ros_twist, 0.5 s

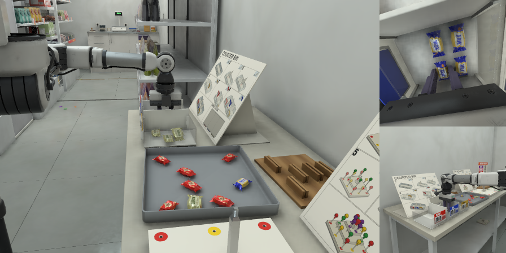R 679 261 874, -1 0 -100, 96 -30 -1, 27. Base. Camera 274 -707 1247, 44 83 -35, 89 -46 2

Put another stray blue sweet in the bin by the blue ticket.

twist: {linear: {x: 0.000, y: 0.000, z: -0.001}, angular: {x: 0.00, y: 0.00, z: 0.00}}
gripper: {position: 0.042}
cmd_vel: {linear: {x: 0.000, y: 0.000}, angular: {z: 0.000}}
